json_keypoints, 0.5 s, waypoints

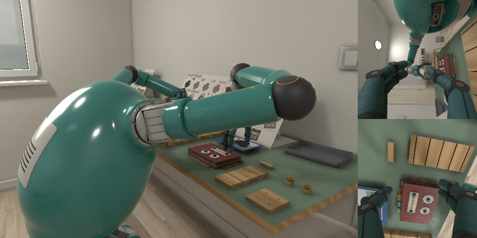R 388 -238 88, 1 2 -100, -98 -18 -2, 96, tips 0 -61 146, 12 52 147, -12 52 147. L 413 131 174, -55 -83 3, 6 -8 -100, 39, tips 0 29 146, 12 -28 146, -12 -28 147. Base. Camera -255 -822 378, 55 80 -24, 83 -56 0
{"right": {"points": [386.4, -240.0, 208.4, 445.1, -227.0, 89.4, 330.9, -248.5, 87.5], "thumb": [0.0, -61.1, 146.0], "index": [11.5, 52.1, 146.9], "middle": [-11.5, 52.2, 146.7]}, "left": {"points": [479.3, 231.1, 170.5, 414.8, 128.9, 144.8, 411.4, 133.3, 203.7], "thumb": [0.0, 28.7, 145.5], "index": [11.5, -27.5, 146.3], "middle": [-11.5, -27.6, 146.8]}, "base": [0.0, 0.0, 0.000]}

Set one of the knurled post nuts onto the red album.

{"right": {"points": [411.2, -367.1, 206.1, 449.5, -350.5, 86.9, 377.0, -380.7, 85.3], "thumb": [0.0, -43.8, 146.0], "index": [11.5, 30.2, 146.9], "middle": [-11.5, 29.2, 146.7]}, "left": {"points": [479.2, 230.9, 170.3, 414.6, 128.7, 145.0, 411.4, 133.2, 203.6], "thumb": [0.0, 29.1, 145.5], "index": [11.5, -27.9, 147.2], "middle": [-11.5, -27.7, 146.8]}, "base": [-0.3, -0.1, 0.000]}
